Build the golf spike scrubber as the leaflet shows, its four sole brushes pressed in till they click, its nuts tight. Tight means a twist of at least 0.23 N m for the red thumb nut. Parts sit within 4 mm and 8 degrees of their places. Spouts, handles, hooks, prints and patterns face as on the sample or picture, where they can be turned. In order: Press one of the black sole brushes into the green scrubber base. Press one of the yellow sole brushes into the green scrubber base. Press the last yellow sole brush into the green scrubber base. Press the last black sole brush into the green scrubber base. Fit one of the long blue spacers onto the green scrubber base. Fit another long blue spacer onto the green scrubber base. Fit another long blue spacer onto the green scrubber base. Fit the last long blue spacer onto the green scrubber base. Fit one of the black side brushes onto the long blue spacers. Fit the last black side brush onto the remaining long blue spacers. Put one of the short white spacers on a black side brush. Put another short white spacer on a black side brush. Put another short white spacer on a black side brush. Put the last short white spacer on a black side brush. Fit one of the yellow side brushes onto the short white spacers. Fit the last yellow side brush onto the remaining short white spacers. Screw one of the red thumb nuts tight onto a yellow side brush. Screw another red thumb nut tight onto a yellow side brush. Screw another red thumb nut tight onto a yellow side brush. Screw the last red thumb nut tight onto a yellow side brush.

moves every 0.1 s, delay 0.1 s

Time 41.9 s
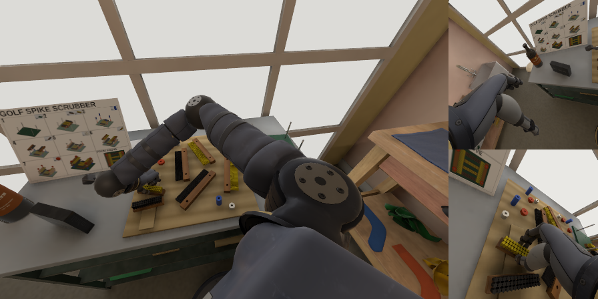C544 R421637335500600500512500599018t515531624i524563625m506564625r490540564l479540558e481558347 L382536224500600500579500439096t515512623i521394624m504394625r487393622l472396602e415513133 E448544

R502488501t502517495i499491497r500500497l500500498e501490501
R506477503r500500497l500500498e508485506
R521473511500499500500r500500497l500501498e525482515
R536475520e539481521
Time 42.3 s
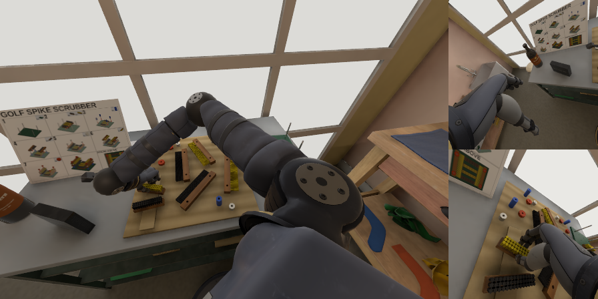C544 R422633335500600500512500599017t515531624i524563625m506563626r491540561l479540555e483555348 L382537224500600500579500439096t515512623i521394624m504394625r487393622l472396602e415513133 E448544

R546480524500498500500r500501497l500501498e550484523
R549484526e552487519
R549487526500498499500
R548488525500498499500t501517495r499501499l500501498
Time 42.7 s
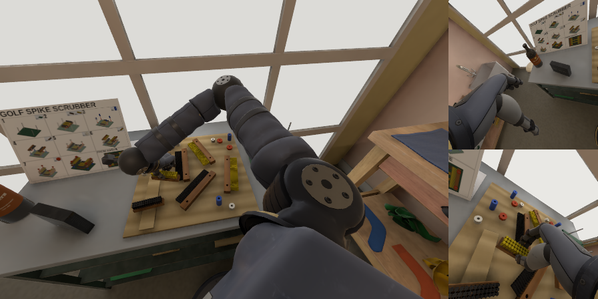C544 R440623345499600500509500600017t515531624i524563625m506563626r491541557l479541553e503547357 L382536224500600500579500439096t515512623i521394624m504394625r487393622l472396602e415513133 E448544

R547487525500498500500
R548487525500498500500e563496502
R548487525500498499500r500502499e564498497
R548487526500498499500e566503491
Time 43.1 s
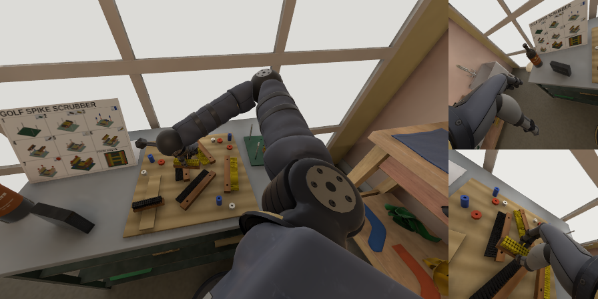C544 R461618356499600500506500600017t515531624i524563625m506563626r490542556l478542551e531545361 L382536224500600500579500439096t515512623i521394624m504394625r487393622l472396602e415513133 E448544

R548487526500498500500
R548487525500498500500
R548487525
R548487525500499500500
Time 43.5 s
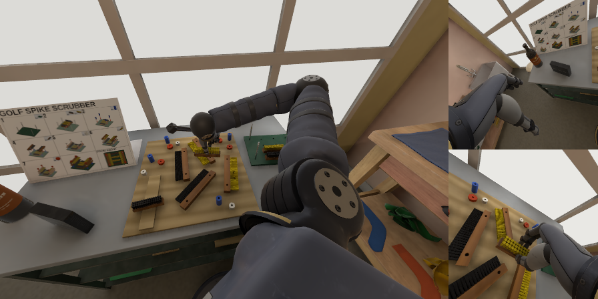C544 R482612367500600500503500600017t515531624i524563625m506563626r490543556l478542551e560549354 L382536224500600500579500439096t515512623i521394624m504394625r487393622l472396602e415513133 E448544

R548487526500498500500
R548487526501498499500
R548487526501498499500
R548488525500498500500
